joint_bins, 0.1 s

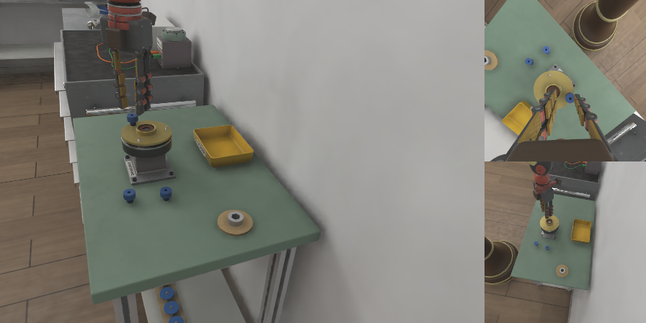R joints -25 27 31 79 0 43 145, 603 265 171, 0 -1 -100, -87 50 0, 38. Torso joints 411. Camera 662 -508 507, 22 81 -54, 97 -21 9

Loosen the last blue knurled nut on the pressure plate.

127 130 129 128 129 125 147 73 128
